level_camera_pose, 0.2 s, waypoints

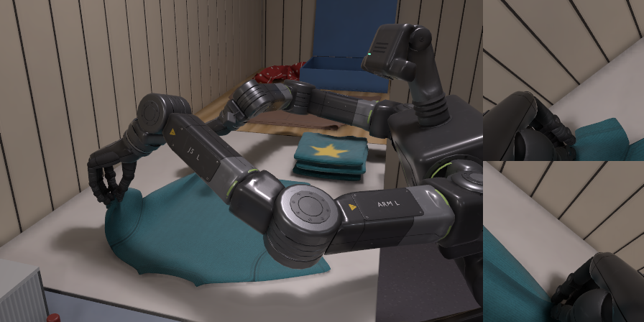R -108 446 1064, -13 99 4, -94 -14 30, 0, tips 16 41 125, 22 54 127, 3 49 126, -12 47 122, -28 49 110. L -255 395 801, -14 99 4, 94 15 -30, 0, tips 15 -38 125, 22 -51 126, 4 -48 125, -12 -47 122, -28 -49 110. Base. Camera 479, 0 38 93, 100 1 0
R473612516487599504406486530000t500500500i500500500m500500500r500500500l500500500 L436599450486599504594515470000t500500500i500500500m500500500r500500500l500500500 B500500500

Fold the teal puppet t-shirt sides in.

R475610515479598506407478529000t506545471i497473486m503486492 L445593448479598506593522470000t507454472i496528485m501513492
